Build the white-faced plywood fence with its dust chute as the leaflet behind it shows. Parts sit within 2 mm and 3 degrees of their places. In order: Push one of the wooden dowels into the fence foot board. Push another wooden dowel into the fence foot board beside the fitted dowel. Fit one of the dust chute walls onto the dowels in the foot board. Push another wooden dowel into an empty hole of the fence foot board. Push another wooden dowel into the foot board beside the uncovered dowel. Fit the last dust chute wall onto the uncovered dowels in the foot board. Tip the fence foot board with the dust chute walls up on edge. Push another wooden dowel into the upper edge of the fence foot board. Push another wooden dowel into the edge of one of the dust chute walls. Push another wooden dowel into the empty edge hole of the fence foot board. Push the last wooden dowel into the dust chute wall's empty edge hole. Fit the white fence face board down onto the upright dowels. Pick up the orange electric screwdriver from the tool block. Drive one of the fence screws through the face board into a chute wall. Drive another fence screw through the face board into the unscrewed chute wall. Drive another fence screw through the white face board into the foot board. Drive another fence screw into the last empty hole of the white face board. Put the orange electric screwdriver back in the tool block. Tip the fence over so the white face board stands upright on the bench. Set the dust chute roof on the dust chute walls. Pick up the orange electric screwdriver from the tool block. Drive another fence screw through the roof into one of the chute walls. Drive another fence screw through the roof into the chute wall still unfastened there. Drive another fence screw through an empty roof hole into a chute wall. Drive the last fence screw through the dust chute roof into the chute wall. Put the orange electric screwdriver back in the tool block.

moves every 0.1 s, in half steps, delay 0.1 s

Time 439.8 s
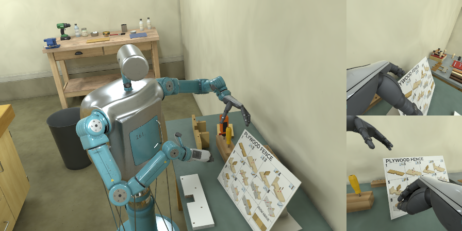C528 R522719546529574561593492464000t515540624i524555626m506552625e427719497 L558682565479570432404501530096t515512623i524394624m506394625e528679670

B496506513
B492512528
B489518542
B486523553
B483526561
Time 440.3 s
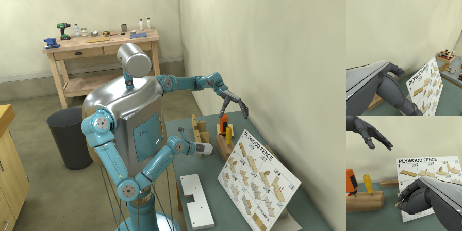C528 R526719563523574563596492474000t515540624i524555626m506552625e434719503 L559682585486570430402501520096t515512623i524394624m506394625e521679684

R499500502 L499500502 B481529567
B480530570
B480530570
L500500500 B482528567
B484525561
